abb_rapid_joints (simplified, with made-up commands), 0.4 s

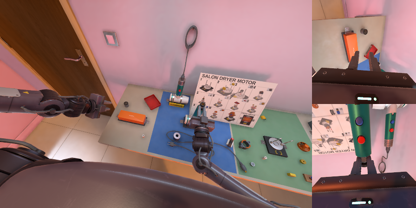R joints 6 36 -62 103 61 -12 -155, 531 -155 218, 100 -2 -1, 2 100 0, 14. L joints -12 117 -32 129 -3 -17 16, 434 355 226, 61 -11 -79, 78 -14 62, 25. Torso joints 854. Base. Camera 127 17 756, 57 12 -81, 21 -98 0
T_ROB_R: MoveAbsJ [5.7,36.0,-62.3,103.2,61.3,-11.8,-155.2], v10, fine, tool0;
T_ROB_R: g_MoveTo 13.8;
T_ROB_L: MoveAbsJ [-12.2,116.5,-31.6,129.4,-2.8,-16.7,15.8], v10, fine, tool0;
T_ROB_L: g_MoveTo 25.2;
Set_torso [854.4];
Set_base [0.0,0.0,0.0];

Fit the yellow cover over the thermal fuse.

T_ROB_R: MoveAbsJ [4.8,36.3,-62.6,104.0,62.0,-11.5,-155.3], v30, fine, tool0;
T_ROB_R: g_MoveTo 23.1;
T_ROB_L: MoveAbsJ [-12.3,116.4,-31.4,129.3,-3.0,-16.6,15.8], v10, fine, tool0;
Set_base [-0.2,0.0,0.0];
